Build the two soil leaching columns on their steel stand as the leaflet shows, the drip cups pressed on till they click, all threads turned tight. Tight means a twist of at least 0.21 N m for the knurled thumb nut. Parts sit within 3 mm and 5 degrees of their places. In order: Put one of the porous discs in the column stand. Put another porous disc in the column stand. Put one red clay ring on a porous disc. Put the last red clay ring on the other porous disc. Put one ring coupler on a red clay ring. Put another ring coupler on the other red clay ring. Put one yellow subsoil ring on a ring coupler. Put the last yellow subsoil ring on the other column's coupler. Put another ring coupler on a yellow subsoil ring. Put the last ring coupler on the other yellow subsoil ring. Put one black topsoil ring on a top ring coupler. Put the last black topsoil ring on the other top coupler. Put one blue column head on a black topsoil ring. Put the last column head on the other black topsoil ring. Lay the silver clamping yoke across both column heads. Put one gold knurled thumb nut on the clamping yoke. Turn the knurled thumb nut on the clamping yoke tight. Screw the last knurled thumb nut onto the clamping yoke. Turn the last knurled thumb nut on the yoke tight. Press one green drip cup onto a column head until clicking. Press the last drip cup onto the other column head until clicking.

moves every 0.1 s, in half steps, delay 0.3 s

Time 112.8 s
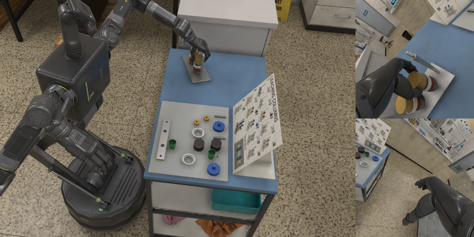C549 R441716389500600500595500468096t515488623i521606624m504606625r487607622l472604602e369724373 L541794611502599511401500515043t515482624i524424626m506424625r490458556l478459552e447721637

L503506499
L503504499
L501504498
hold
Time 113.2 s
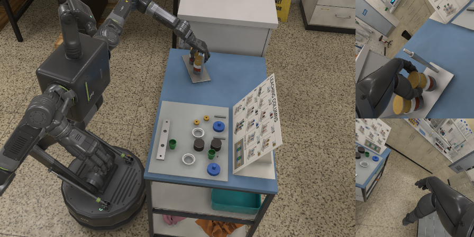C549 R441716389500600500595500468096t515488623i521606624m504606625r487607622l472604602e369724373 L541796611502599511401500515043t515482624i524424626m506424625r490458556l478459552e448721637

hold
L501498498t502485497r500499499l500499499
hold
hold
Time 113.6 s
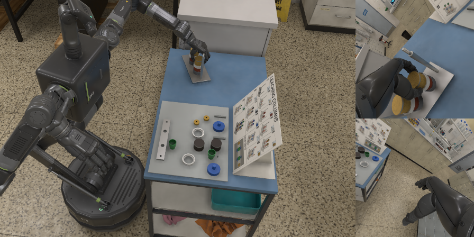C549 R441716389500600500595500468096t515488623i521606624m504606625r487607622l472604602e369724373 L541797611502599511401501515043t515482624i524424626m506424625r490458556l478459552e448721637

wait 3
Lt501492499i499504499m500504499
Lt499500500i500501500m500501500
Lt500501500i500499500m500499500
Lt500501500i500498500m500498500
Lt500501500i500497500m500497500
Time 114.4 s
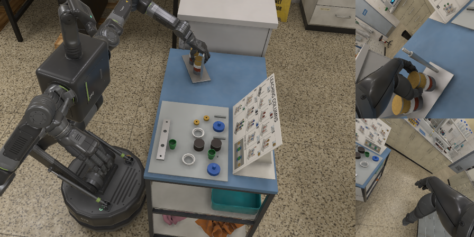C549 R441716389500600500595500468096t515488623i521606624m504606625r487607622l472604602e369724373 L541797611502599511401500515044t516483624i524424626m506424625r490457556l478458551e448721637

Lt500502500i500497500m500497500
Lt500503500
Lt500502500i500498500r500501502l500501501
L500490500t500503500i500497500m500497500r500503503
L500474500r500502506l500501504
L503452493t500505500i500496500m500495500r500501504l501502506
L504434480t499507500i500494500m500493500r500500503
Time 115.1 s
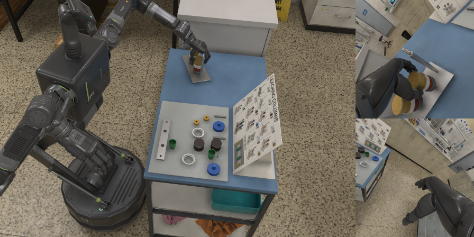C549 R441716389500600500595500468096t515488623i521606624m504606625r487607622l472604602e369724373 L541797611502599511401500515052t516487624i524420626m506420625r490458556l478458551e448721637

L507430455499500502500r500499504l501500503
L509436425m500497500l500500502
L508454401497502501500r500500502
L501476387497504501500i500499500r500500502
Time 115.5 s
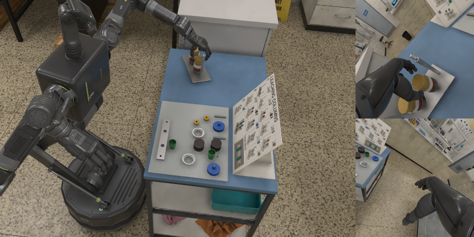C549 R441716389500600500595500468096t515488623i521606624m504606625r487607622l472604602e369724373 L541789609502599511401501515062t515492624i524415626m506414625r490460561l478461557e446720637

L494500384497504501500l501500501
L488520383497504501500r500500501
L485532389496506500500
L483542390495506502500
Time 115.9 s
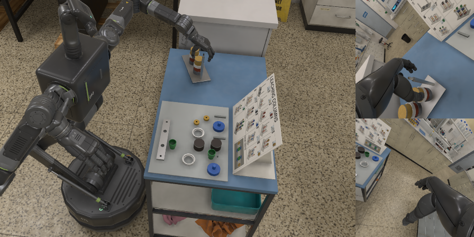C549 R441716389500600500595500468096t515488623i521606624m504606625r487607622l472604602e369724373 L542779592502600509401500516069t515495624i524412626m506411625r490460565l478461559e452724635

L484548392495506502500
L484552392
L485552395496504500500e558556453
L488552394496506500500
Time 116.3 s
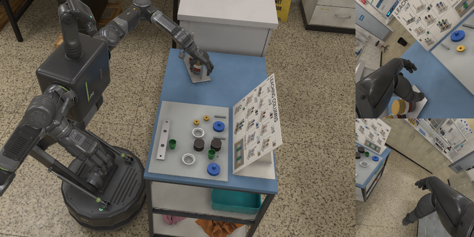C549 R441716388500600500595500468096t515488623i521606624m504606625r487607622l472604602e369724373 L539785569501600507402500519069t515495624i524411626m506411625r490459566l479460559e463734631

L494548395496506500500
L496548389497506503500
L501542389497504501500
L503532388496504500500
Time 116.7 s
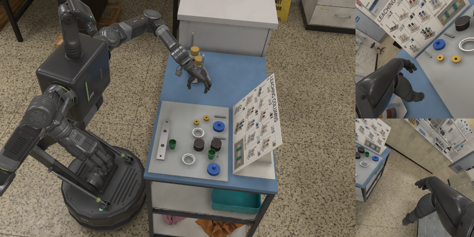C549 R441716388500600500595500468096t515488623i521606624m504606625r487607622l472604602e369723373 L536795547501600504403500523069t515495624i524411626m506411625r490460566l479460559e475746622

L504518386e551542409
L502506385497504501500
L503496394
L502494407
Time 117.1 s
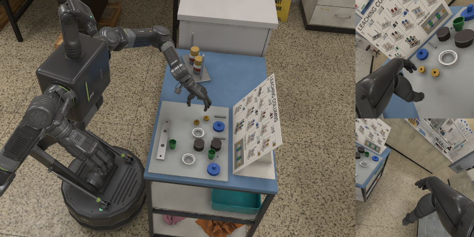C549 R441716388500600500595500468096t515488623i521606624m504606625r487607622l472604602e369723373 L536804525500600501403500526069t515495624i524411626m506411625r490460566l479460559e486759606

L502496431
L502502451
L500504474
hold
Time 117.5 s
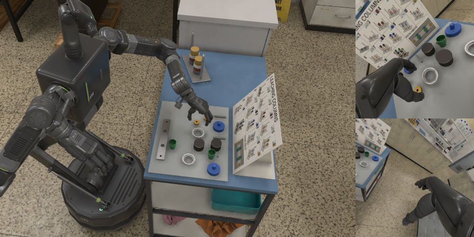C549 R441716388500600500595500468096t515488623i521606624m504606625r487607622l472604602e369724373 L537804503499600500404499528069t515495624i524411626m506411625r490460566l479460559e495764587

hold
hold
hold
hold
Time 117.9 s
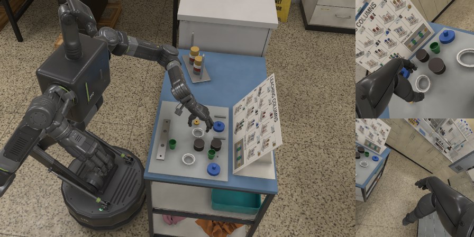C549 R441716388500600500595500468096t515488623i521606624m504606625r487607622l472604602e369724373 L537805496499600501404499528069t515495624i524411626m506411625r490460566l479460559e496766580

L500500504
hold
hold
hold
L499514502
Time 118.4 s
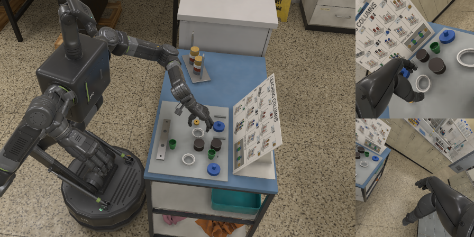C549 R441716388500600500595500468096t515488623i521606624m504606625r487607622l472604602e369724373 L537805496500600500404500528069t515495624i524411626m506411625r490460566l479460559e496766580

L499530502
L499544502
L501546503t500497500i500502500m500503500e490514502
L501540503i499500500m500501500e493510501
L501528503t501492500i500503500m500504500r500500499l500500499e495508502
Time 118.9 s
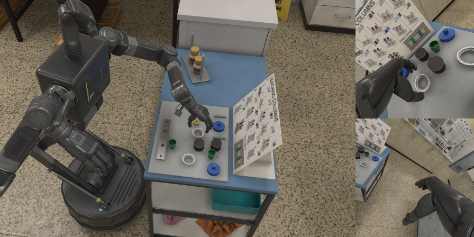C549 R441716388500600500595500468096t515488623i521606624m504606625r487607622l472604602e369724373 L537808496499600500404499528069t515495624i524411626m506411625r490460566l479460559e496767581

L499514502t501500500i500499500m500501500r500501500l500501500e497506501
Lt500495500i500502500m500503500r500500499
Lt500502500m500499500r500500501l500500501
Lt500498500m500503500
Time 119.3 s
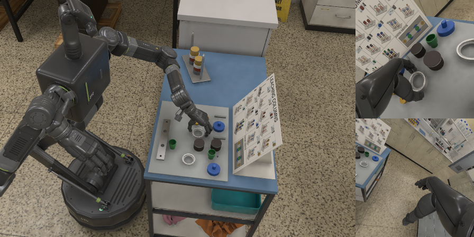C549 R441716388500600500595500468096t515488623i521606624m504606625r487607622l472604602e369724373 L537816496500600500404500528064t515492624i523412626m506413625r490460566l479460559e494770581

Lt500496500i500506500m500505500
Li500510500
Lt500496500i500504500m500505500
Lt500498500i500499500m500501500
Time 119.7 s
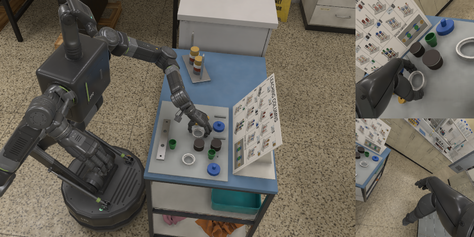C549 R441716388500600500595500468096t515488623i521606624m504606625r487607622l472604602e369724373 L537817496500600500404500528060t515490624i523414626m506416626r490460566l478461560e494770581

Lt500491499i500501499m500503499r500500498l501500498
Lt501486498i500505499m500505498r500500497
Lt501485498i499507499m500507498l501500497
Lt501485499i499508500m500509499r500500497
Lm500509499r500500497l501500497
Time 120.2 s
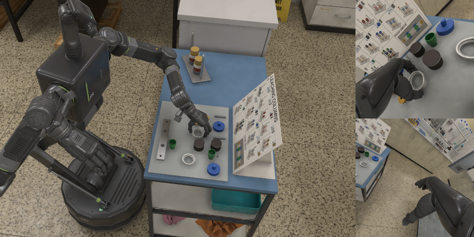C549 R441716388500600500595500468096t515488623i521606624m504606625r487607622l472604602e369724373 L537817496500600500404500528054t515488624i524418626m506419626r490460566l479461559e494770581

Lr500500497
Lt501485498r500500497l500500498
Lr500500497l500500498
hold
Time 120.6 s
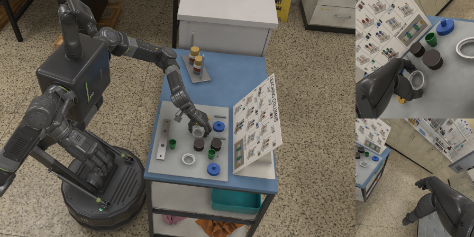C549 R441716388500600500595500468096t515488623i521606624m504606625r487607622l472604602e369724373 L537817496500600500404500528052t515486625i524419625m506420625r490460562l479461556e494770581

L501490503r500499498l500499498
L501474503
L500456515
L495446535r500499499l500499499
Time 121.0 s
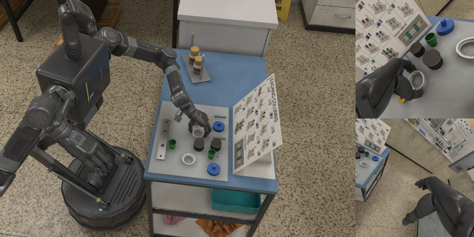C549 R441716388500600500595500468096t515488623i521606624m504606625r487607622l472604602e369724373 L537817496500600500404500528052t515486625i524419626m506420625r490460559l479461553e494770581

L493442560498498499500
L490444583500496500500
L485446598500494500500r499499499l500499499e476458584
L485450605500494500500e468452593
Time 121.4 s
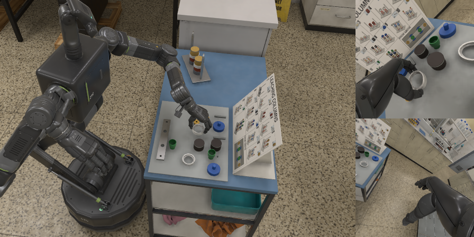C549 R441716388500600500595500468096t515488623i521606624m504606625r487607622l472604602e369724373 L536809499500600500404500528052t515486625i524419626m506420625r490459557l479459552e495767584

L484456606500494500500e459450593
L483462608501494503500
L482466610501492503500
L484468611500492500500
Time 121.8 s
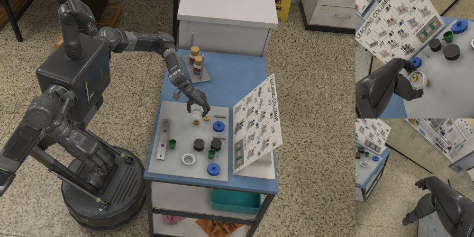C549 R441716388500600500595500468096t515488623i521606624m504606625r487607622l472604602e369723373 L534799517501600500403501524052t515486625i524419626m506420625r490458556l478458551e490759600

L484474611500492500500
L484476611500492500500
L486480612499492502500
L488482613499492502500
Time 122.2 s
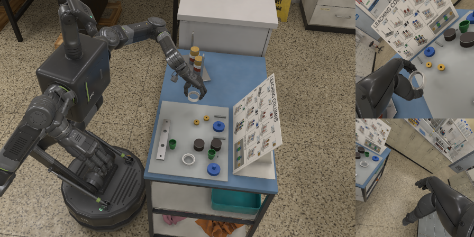C549 R441716388500600500595500468096t515488623i521606624m504606625r487607622l472604602e369724373 L530792539500600500402500519052t515486625i524419626m506420625r490458556l478458551e478749619

L491486614501492503500
L494488613502492501500
L497490612500492500500
L499492613500492500500e428434510
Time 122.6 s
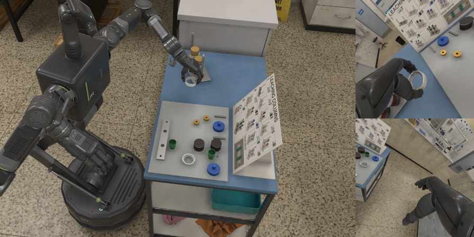C549 R441716388500600500595500468096t515488623i521606624m504606625r487607622l472604602e369724373 L527788562500600500401500514052t515486625i524419626m506420625r490458556l478458551e461732632

L502492615500492500500e434446506
L505494613500492500500
L509496613500492500500
L514498613502494501500
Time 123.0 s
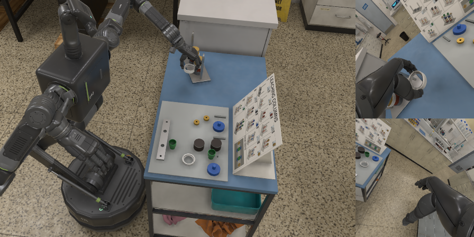C549 R441716389500600500595500468096t515488623i521606624m504606625r487607622l472604602e369724373 L526786585500600500400500508052t515486625i524419626m506420625r490458556l478458551e444716637

L520498609502496501500
L528500606500496500500
L532502597
L533506580
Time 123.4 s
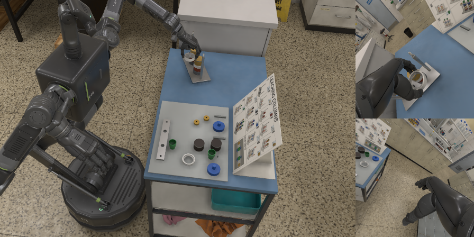C549 R441716389500600500595500468096t515488623i521606624m504606625r487607622l472604602e369723373 L527785608500600500400500503052t515486625i524419626m506420625r490458556l478458551e435708637

L529510559
L521516536
L513514519
hold
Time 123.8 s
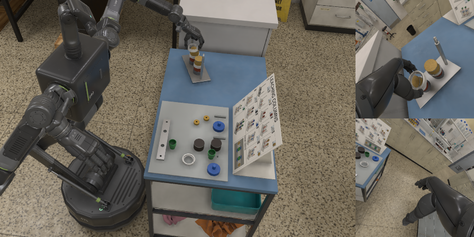C549 R441716389500600500595500468096t515488623i521606624m504606625r487607622l472604602e369723373 L533785628500600499400500502052t515486625i524419626m506420625r490458556l478458551e436709637

hold
hold
hold
hold
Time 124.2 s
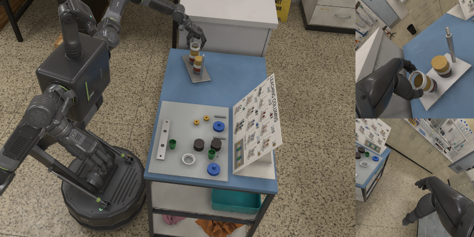C549 R441716389500600500595500468096t515488623i521606624m504606625r487607622l472604602e369723373 L536788633500600500400500502052t515486625i524419626m506420625r490458556l478458551e439712637

L502500496
hold
L502498496
hold
hold
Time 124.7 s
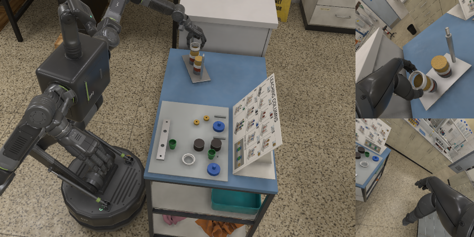C549 R441716389500600500595500468096t515488623i521606624m504606625r487607622l472604602e369723373 L535788633500600500400500502052t515486625i524419626m506420625r490458556l478458551e439712637

hold
L503502499
L503506499502500501500
L503510499
L501510498
L501512498499500502500
L501510498
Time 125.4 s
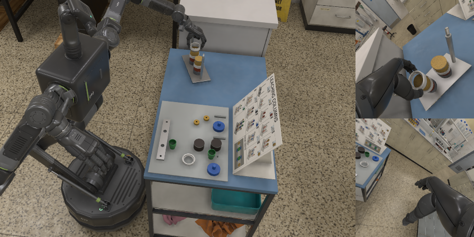C549 R441716389500600500595500468096t515488623i521606624m504606625r487607622l472604602e369723373 L536789633500600500400500502052t515486625i524419626m506420625r490458556l478458551e439712637

L503508499
L503504499
L501504498
L501502498
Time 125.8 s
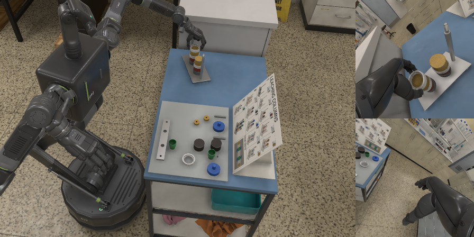C549 R441716389500600500595500468096t515488623i521606624m504606625r487607622l472604602e369723373 L536791633499600500400499502052t515486625i524419626m506420625r490458556l478458551e440713637

hold
L503500499
hold
hold
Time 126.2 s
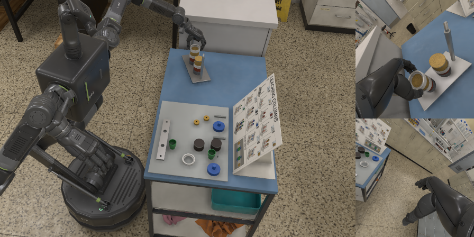C549 R441716389500600500595500468096t515488623i521606624m504606625r487607622l472604602e369723373 L536792633499600500400499502052t515486625i524419626m506420625r490458556l478458551e440713637

hold
L501500498
hold
Lt500491499i500504500m500505499
Lt500498500i500501500m500501500
Lt500501500i500499500m500499500
Lt500501500i500498500m500498500
Lt500502500i500498500m500498500
Lt500502500i500497500m500497500
Lt500503500
Li500499500r500501502l500501501
L501490498t500504500i500498500m500497500r500502506l501502505
L501474498l500502504
L497460488t500504500i500497500m500496500l501502504
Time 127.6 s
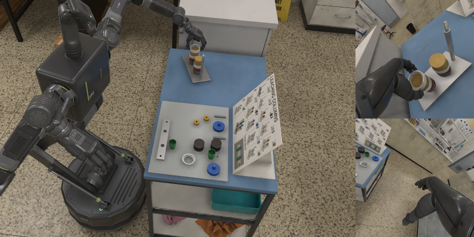C549 R441716389500600500595500468096t515488623i521606624m504606625r487607622l472604602e369723373 L536792633499600500400499502060t515490625i524415626m506416625r490458556l478458551e441713637

L484462458t500502500m500498500r500500502l501502503
L471470426500502500500r500500502l501501503
L462478403500504500500r500500502
L461484389500506500500r500500502
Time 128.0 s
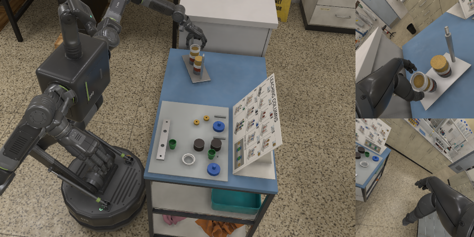C549 R441716389500600500595500468096t515488623i521606624m504606625r487607622l472604602e369723373 L535788632499600500400499502066t515494625i524413626m506413625r490460562l478460555e439712637

L462494383500506500500r500500502l500500501
L467500381500506500500
L470504380499508502500l500499501
L475506378499510502500
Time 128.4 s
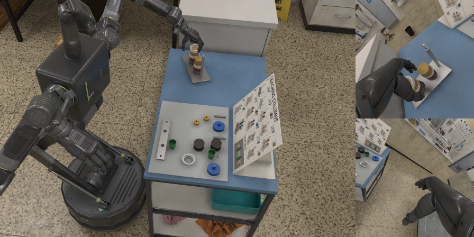C549 R441716389500600500595500468096t515488623i521606624m504606625r487607622l472604602e369723373 L528783615499600501400499504068t515495625i524411626m506411625r490460564l479462558e435705636

L480508377499510502500
L481510378498510499500
L483514379498510499500
L488516379500510500500
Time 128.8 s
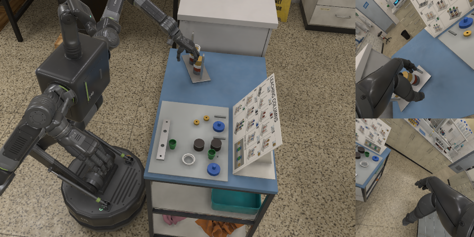C549 R441716389500600500595500468096t515488623i521606624m504606625r487607622l472604602e369723373 L522783591499600501400499509068t515495625i524411626m506411625r490460566l478461559e438708636

L489518380499512502500
L492518379500512500500
L494520379500512500500e597614442
L497522378500510500500e599606423
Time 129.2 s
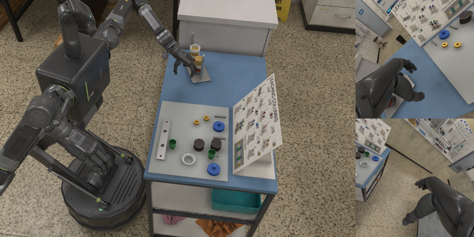C549 R441716389500600500595500468096t515488623i521606624m504606625r487607622l472604602e369723373 L518786566500600501401500516068t515495625i524411626m506411625r490460566l478461559e452722636

L498524379500510500500
L500526380500510500500
L502526381500512500500
L504526382500512500500
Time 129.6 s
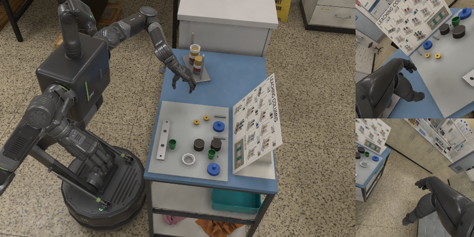C549 R441716389500600500595500468096t515488623i521606624m504606625r487607622l472604602e369723373 L517790542500600500403500524068t515495625i524411626m506411625r490460566l478461559e471745625

L507526381498510499500
L508526381498508499500e545542389
L510524382498508499500e538532388
L512522383500508500500e531524389
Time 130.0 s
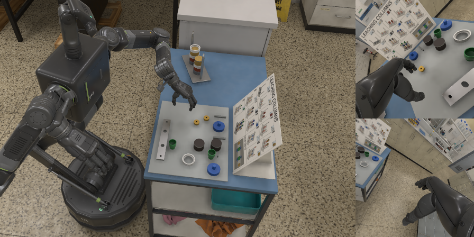C549 R441716388500600500595500468096t515488623i521606624m504606625r487607622l472604602e369723373 L517795518499600501405499531068t515495625i524411626m506411625r490460566l478461559e487761603

L512518383500508500500e525520389
L515514382499506497500e519512388
L517510383498504499500e512506387
L516506389498502499500e507500394
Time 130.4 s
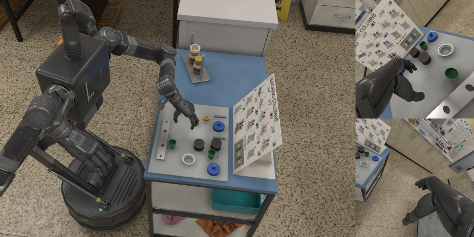C549 R441716388500600500595500468096t515488623i521606624m504606625r487607622l472604602e369723373 L519801494499600500407499536068t515495625i524411626m506411625r490460566l478461559e495769581

L514504403e502496407
L512506422e498494425
L510506448
L507508468
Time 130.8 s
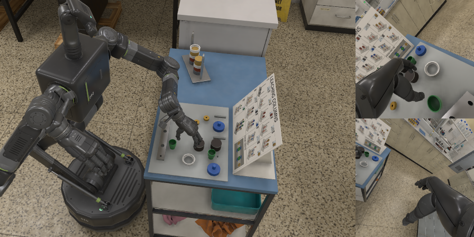C549 R441716388500600500595500468096t515488623i521606624m504606625r487607622l472604602e369723373 L522803470499600501408499540069t515495625i524411626m506411625r490460566l478461559e498770558

hold
L501500498
hold
hold
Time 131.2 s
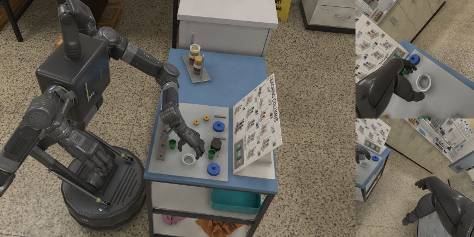C549 R441716388500600500595500468096t515488623i521606624m504606625r487607622l472604602e369723373 L524805457500600501408499539069t515495625i524411626m506411625r490460566l478461559e497769546

hold
hold
L500498504
L499498506
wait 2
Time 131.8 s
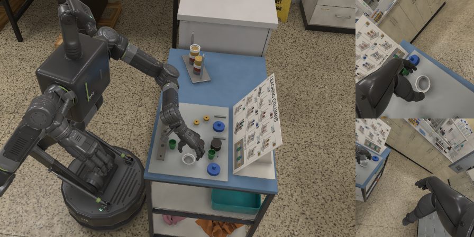C549 R441716388500600500595500468096t515488623i521606624m504606625r487607622l472604602e369723373 L524805457500600500408500539069t515495625i524411626m506411625r490460566l478461559e497769545

hold
L499514502
L499530502
L499544502
L499546502t500498500i500502500m500503500
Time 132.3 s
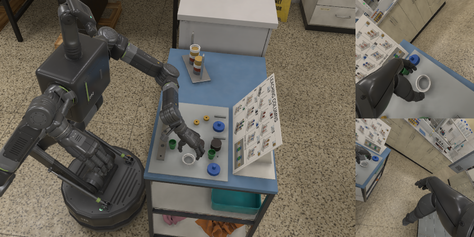C549 R441716388500600500595500468096t515488623i521606624m504606625r487607622l472604602e369723373 L524805457500600500408500539069t515495625i524411626m506411625r490460566l478461559e497769546

L499540502i500501500m500502500
L499526502t500493500i500503500m500504500r500500499l501500499
L499512502t499500500i500499500m500501500r500500501l501500500
Lt500495500i500503500m500503500r500500499
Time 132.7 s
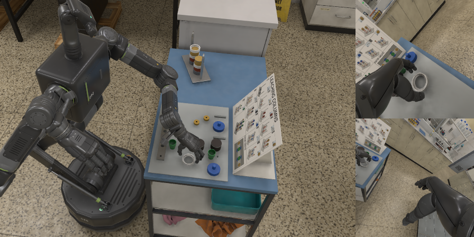C549 R441716388500600500595500468096t515488623i521606624m504606625r487607622l472604602e369723373 L524813457500600500408500539068t515495625i524412626m506412625r490460566l478461559e495773546

Lt500502500i500501500m500499500r500500501l500500501
Lt500499500m500503500
Lt500497500i500505500m500505500
Li500509500
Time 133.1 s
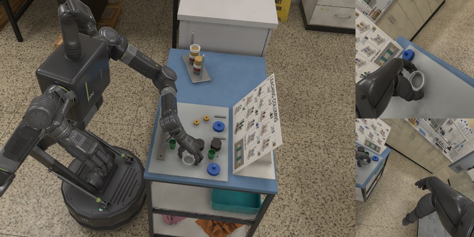C549 R441716388500600500595500468096t515488623i521606624m504606625r487607622l472604602e369723373 L524817457500600500408500539060t515490625i524414626m506416626r490460566l479461559e494774547

Li500504500m500505500
Lt500500499i500500499m500501500
Lt500494499i500501499m500502499r500500499l500500499
Lt501488499i499505500m500504499r500500497l500500497
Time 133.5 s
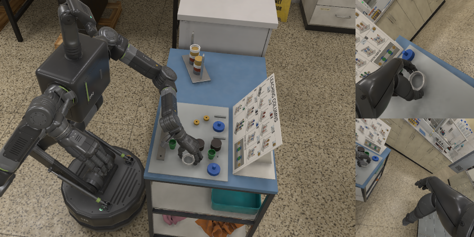C549 R441716388500600500595500468096t515488623i521606624m504606625r487607622l472604602e369723373 L524817457500600500408500539055t515489625i524420626m506420626r490460566l479461560e494774547

Lt501485499i499507500m500507498l501500497
Lr500500497
Lt501485498i499509499m500509498r500500497l501499498
Ll500500498
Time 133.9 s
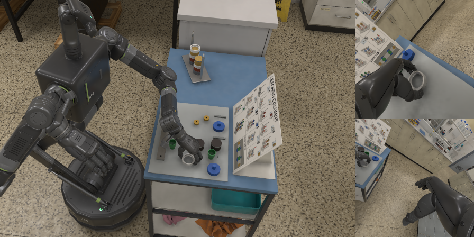C549 R441716388500600500595500468096t515488623i521606624m504606625r487607622l472604602e369723373 L524817457500600500408500539053t515488624i524419625m506420625r490460564l479461558e494774547

Lr500500497l500500498
Li500508499r500500497l500500498
hold
L501490503t500485499r500499497l500499498
L500472504
L496456520
